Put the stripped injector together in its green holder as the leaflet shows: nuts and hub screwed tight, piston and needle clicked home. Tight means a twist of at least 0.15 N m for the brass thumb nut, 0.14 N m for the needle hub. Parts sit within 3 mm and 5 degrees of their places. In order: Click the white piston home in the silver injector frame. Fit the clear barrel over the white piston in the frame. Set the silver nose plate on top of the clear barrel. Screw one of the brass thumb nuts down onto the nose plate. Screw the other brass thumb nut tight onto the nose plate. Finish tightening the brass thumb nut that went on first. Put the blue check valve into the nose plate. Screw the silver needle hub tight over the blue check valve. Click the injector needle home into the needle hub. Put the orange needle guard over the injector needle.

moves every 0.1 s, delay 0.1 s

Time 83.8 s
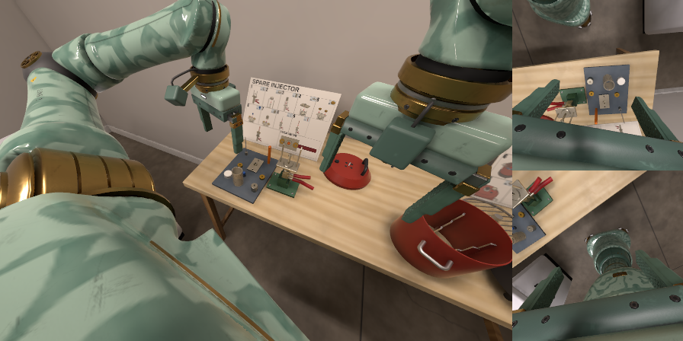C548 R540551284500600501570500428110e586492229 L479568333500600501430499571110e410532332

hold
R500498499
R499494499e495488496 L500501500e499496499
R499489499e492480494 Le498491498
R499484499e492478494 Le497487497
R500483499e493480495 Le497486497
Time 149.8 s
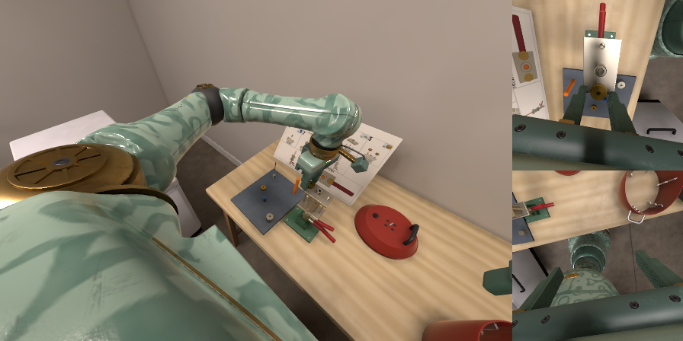C548 R570550244500600500570500428110e606493181 L538601325499600504419502442033e472551347

L500498499500498500500
L500494499500479499500
L500491500500456499500
L499492500500444499500
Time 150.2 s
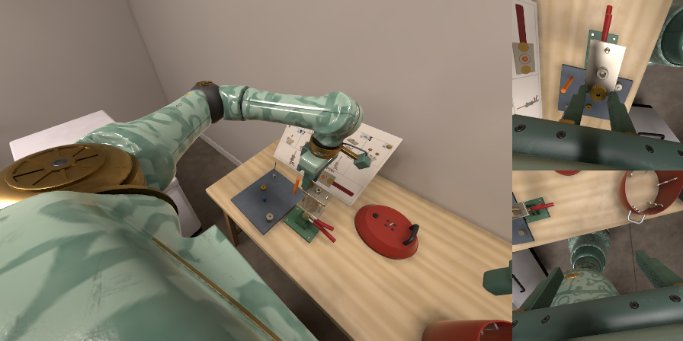C548 R570550244500600500570500428110e606493181 L538599325499600504440503420033e472548347

L500496500500442499500
L500499499500442499500
L500499500501441499500
L500499500501441499500
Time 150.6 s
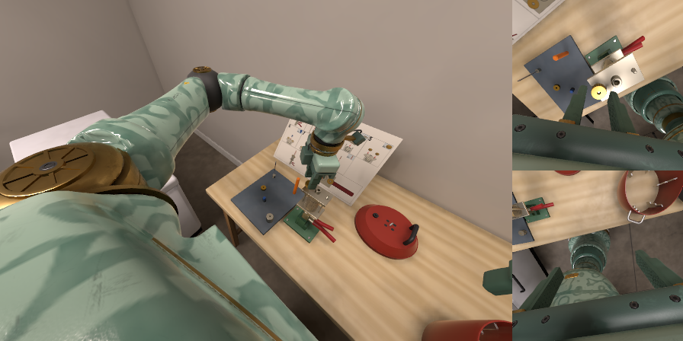C548 R570550244500600500570500428110e606493181 L538598325499600504522504402033e472541348

L500499499500442499500
L500499499500441499500
L500499500500442499500
L500500500501442499500
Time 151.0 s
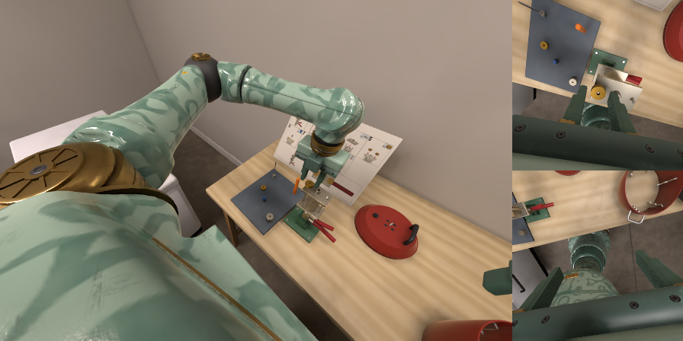C548 R570550244500600500570500428110e606493181 L538598325499600504588503452033e472535348

L499500499501441499500
L499499499500441499500
L500499500500442499500
L500500500500442499500
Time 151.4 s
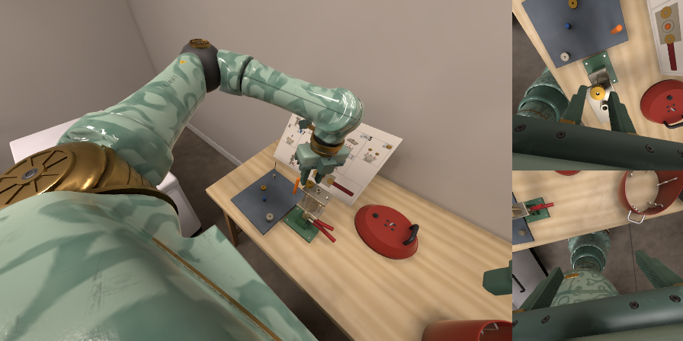C548 R570550244500600500570500428110e606493181 L538598325499600504594500535033e473529347

L500500499501441499500
L500499499501442499500
L500499500500441499500
L500499500500441499500
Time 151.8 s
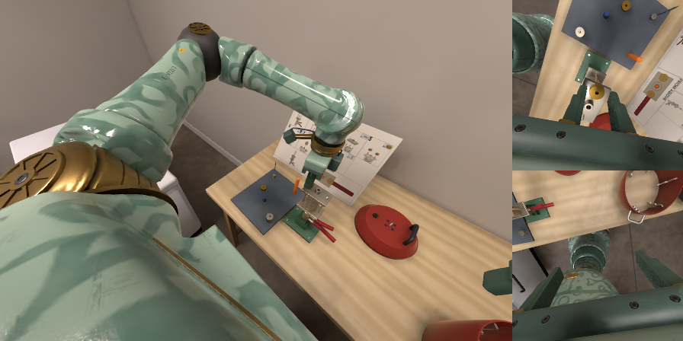C548 R570550244500600500570500428110e606493181 L538598325499600504535496594033e474523346

L499500500500442499500
L500500499501442498500
L500499499501442498500
L500499499500441499500
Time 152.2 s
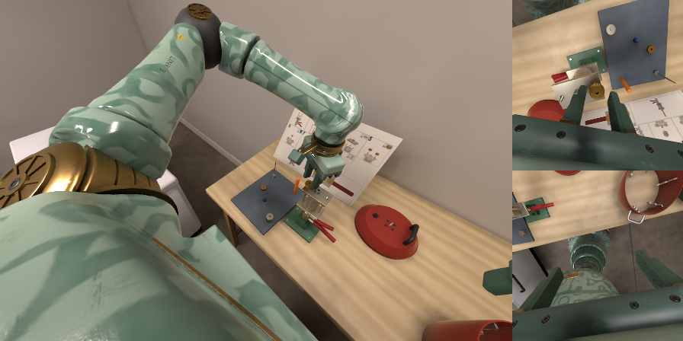C548 R570550244500600500570500428110e606493181 L538598325499600505452496588033e476516344

L500499499500441499500
L500500500500441499500
L499499500500442498500e503490495
L500499500501442498500
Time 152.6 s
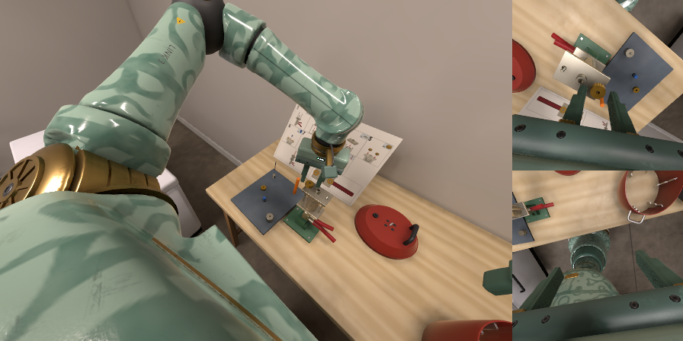C548 R570550244500600500570500428110e606492181 L538598325499600504402498522033e478510341

L500500500501441499500
L500504499500441499500
L500509499500444498500
L500507500501463499500
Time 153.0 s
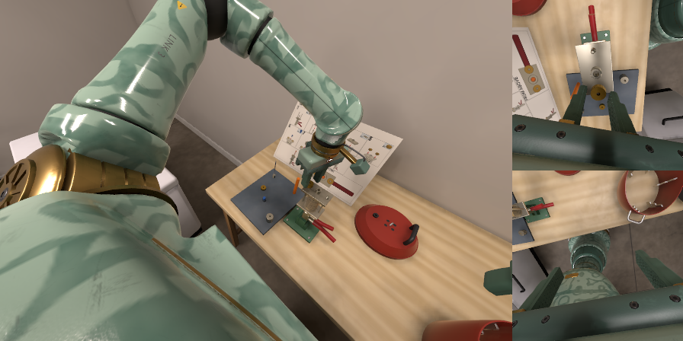C548 R570550244500600500570500428110e605492181 L538600325499600504419501441033e482504337

hold
hold
hold
L499500499
L498500499500500499485
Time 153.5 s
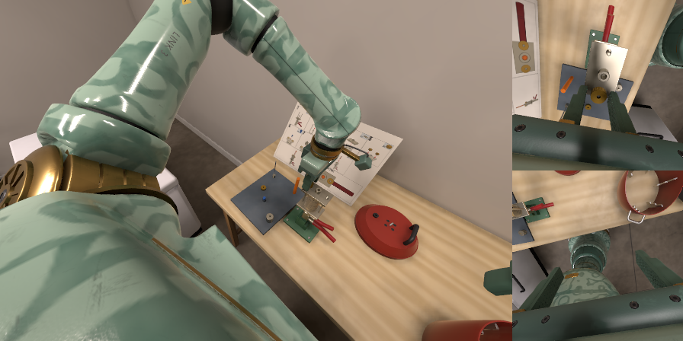C548 R570550244500600500570500428110e606492181 L538600325499600504427502432033e483503336

hold
L499499499500500500500
hold
L500499499500504500500
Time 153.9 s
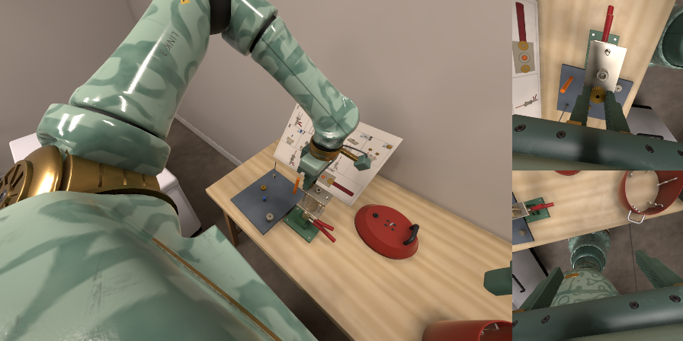C548 R570550244500600500570500428110e606492181 L538600325499600504427502431022e482503336

L500499500500522501500
L499499500499542501500
L499500500499552501500
L499500500500555501500e489522513
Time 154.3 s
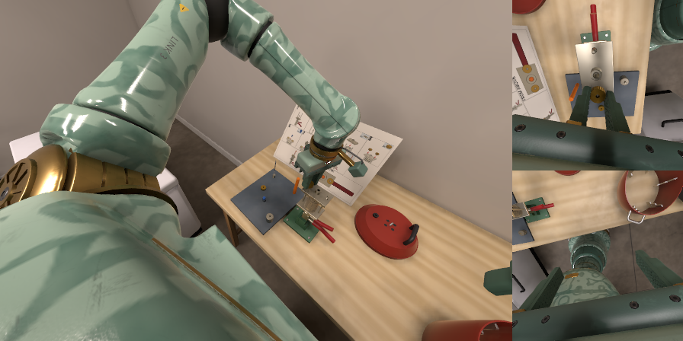C548 R570550244500600500570500428110e605492181 L538600325499600504403500476022e480508339

L499500500500555502500e490526513
L499499500500555502500
L499499500499554502500
L500499500499554502500
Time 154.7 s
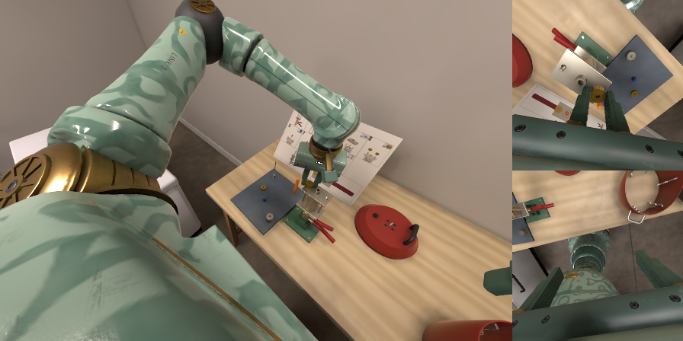C548 R570550244500600500570500428110e605492181 L538601325499600504415497553022e476517344

L500499499500555501500
L499499500500555501500
L499499500500554501500
L499499500500554502500
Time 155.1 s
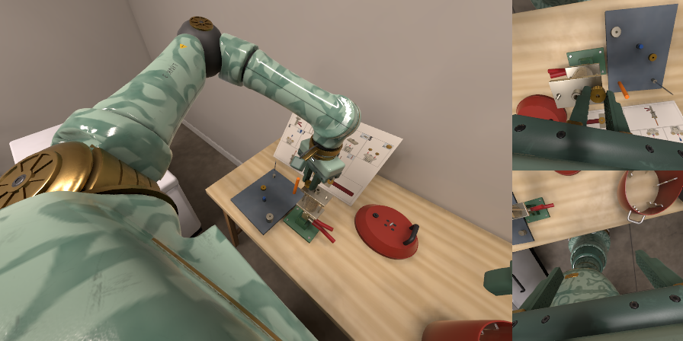C548 R570550244500600500570500428110e605492181 L538601325499600504478496598022e474524346

L499499499500555502500
L499499500499555501500
L499499500499555501500
L499499500500555501500
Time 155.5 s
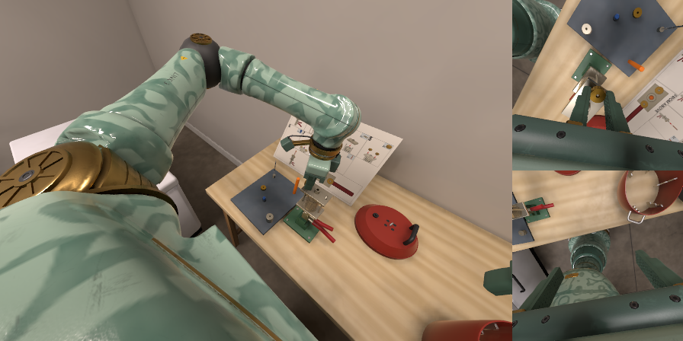C548 R570550244500600500570500428110e605492181 L538601325499600504555497583022e473530347

L499499499500555501500
L500499499500555501500
L500499500500555501500e498509501
L499499500500554501500
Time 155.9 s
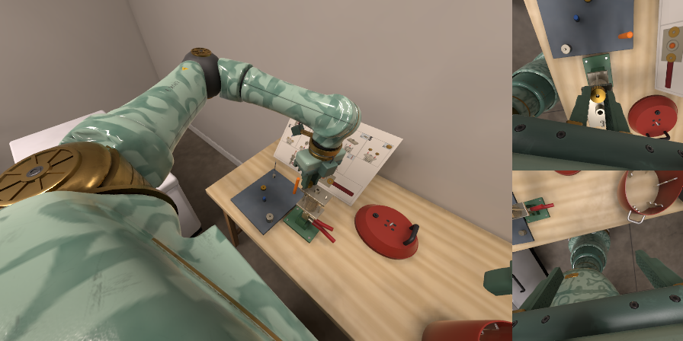C548 R570550244500600500570500428110e605492181 L538601325500600504598500519022e472535347

L499499500500555502500
L499499500500555502500
L499499500500555501500
L499500500500555501500
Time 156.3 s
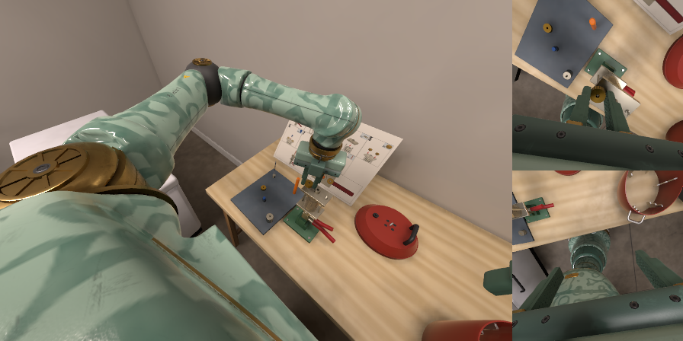C548 R570550244500600500570500428110e605492181 L538601325499600504582503442022e471540348

L499500500500555501500
L499500499499555502500
L499500500500554502500
L499500500500555501500
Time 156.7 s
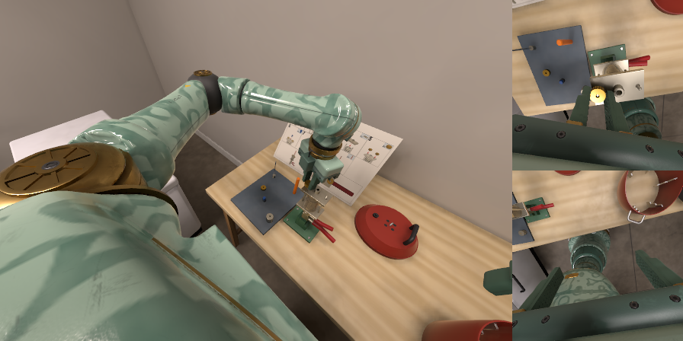C548 R570550244500600500570500428110e605492181 L538601325499600504515504401022e471546347

L499500500499554501500
L499500500499555501500
L499500499499555501500
L499500499500551501500
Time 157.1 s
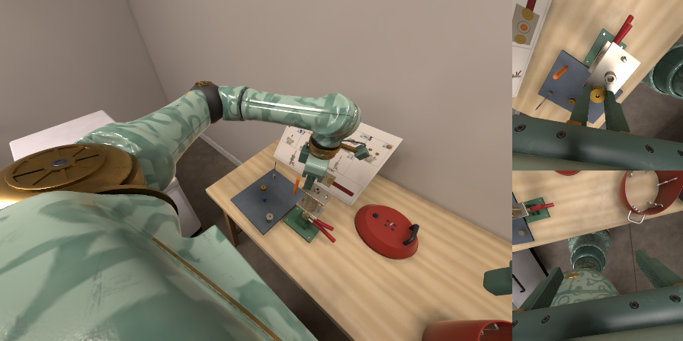C548 R570550244500600500570500428110e606492181 L538601325499600504440503420022e471551347

L500500499500532501500
L500500499500512500500
hold
L499500500
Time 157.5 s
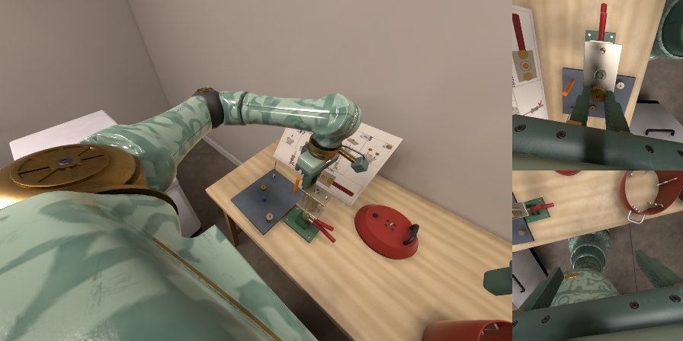C548 R570550244500600500570500428110e606492181 L538601325499600505420502441022e471553346

L499500500500500500511
hold
hold
hold
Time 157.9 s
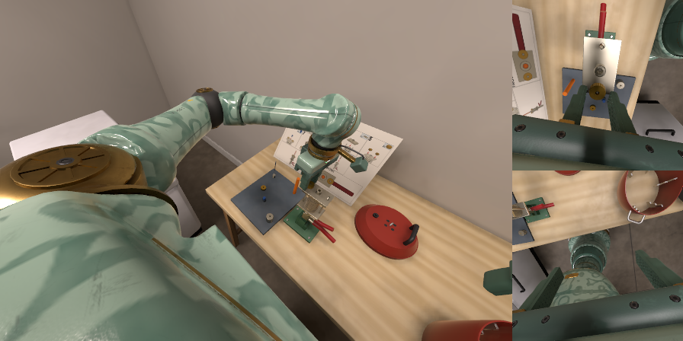C548 R570550244500600500570500428110e606492181 L538601325499600504419502441033e471553346

L500498500500496500500
L500494500500476500500
L500491499500453499500
L500492499500442499500
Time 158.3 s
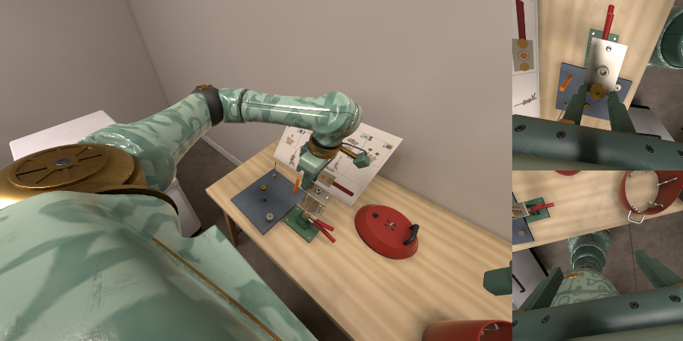C548 R570550244500600500570500428110e606492181 L538599325499600504444503417033e471549347

L500496499500440499500
L500499500500440499500
L500500500501439499500
L500499500501440499500
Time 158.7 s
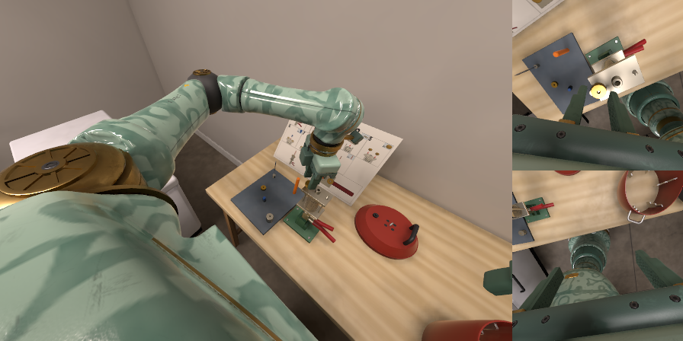C548 R570550244500600500570500428110e606492181 L538598325499600504528504404033e472542348

L500499499500440499500
L500499499500440499500
L499500500501440499500
L500499500501440499500
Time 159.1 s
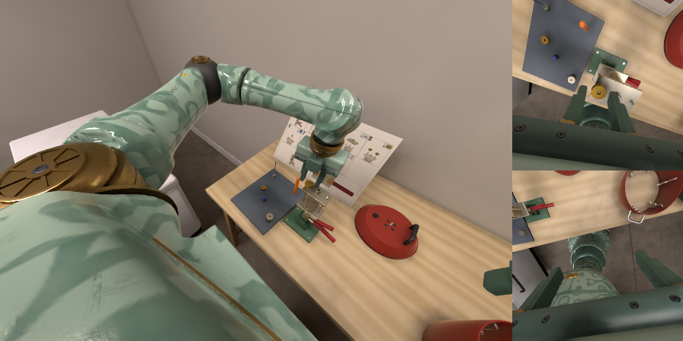C548 R570550244500600500570500428110e606492181 L538598325499600504592503460033e472536348

L500499500500440499500
L500499499500439499500
L500500499501440499500
L500500499501440499500
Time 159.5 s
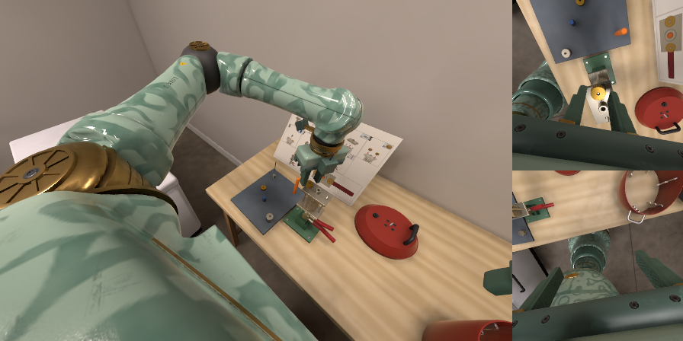C548 R570550244500600500570500428110e606492181 L538598325499600504589499545033e473530347

L500499500500440498500
L500499500500440498500
L499499500500440499500
L500499499500440499500
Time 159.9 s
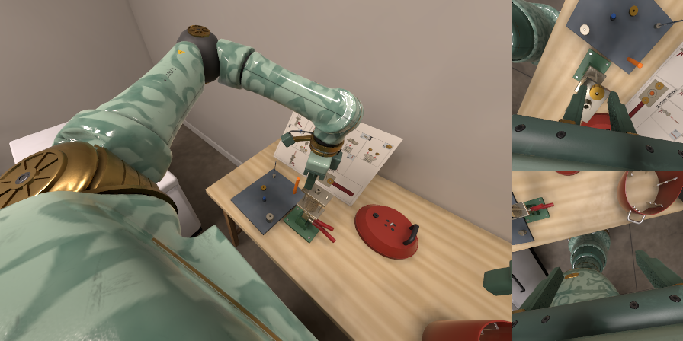C548 R570550244500600500570500428110e606492181 L538598325499600504522496597033e474524346

L500500499501440499500
L500500499501440499500
L500499500500440499500
L500499500500440498500
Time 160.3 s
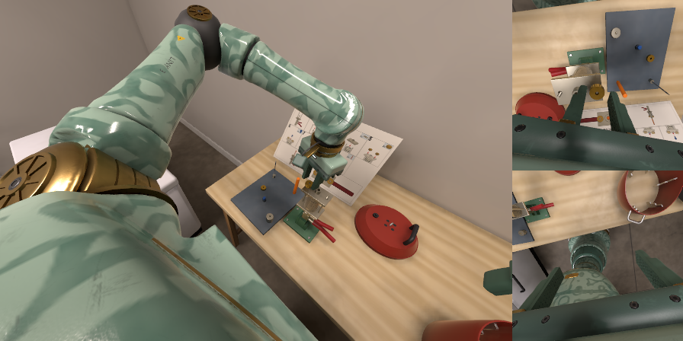C548 R570550244500600500570500428110e606492181 L538598325499600504439496579033e476517344

L499500500500440498500
L499500499500440499500
L500500499500444499500
L501504499501464499500
